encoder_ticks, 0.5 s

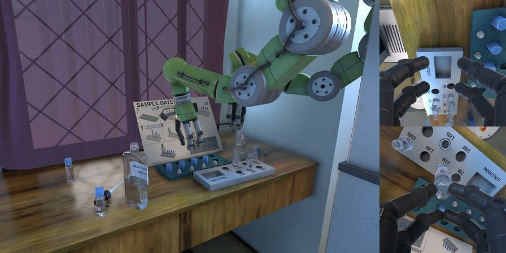R joints -28 -4 39 76 123 144 25, 444 -2 956, 0 0 -100, -59 80 0, 12, tips 18 -14 146, 18 15 146, -18 7 144, -18 -7 144. L joints 12 -29 62 67 145 129 -60, 417 220 920, -1 -21 -98, 100 -5 0, 34, tips 18 25 147, 18 -25 147, -18 -25 146, -18 25 146. Torso joints 830. Base. Camera -347 646 1206, 85 -47 -25, -48 -88 1
1725,1997,2495,2917,3447,3686,2332,12,18,-14,146,18,15,146,-18,7,144,-18,-7,144,2188,1716,2759,2808,3699,3521,1370,34,18,25,147,18,-25,147,-18,-25,146,-18,25,146,830,0,0,2048

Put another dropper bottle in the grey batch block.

1643,1998,2349,2954,3580,3498,2475,0,18,-7,144,18,6,143,-18,7,143,-18,-7,143,2188,1717,2758,2807,3699,3520,1371,33,18,25,146,18,-25,146,-18,-25,147,-18,24,146,830,0,0,2048
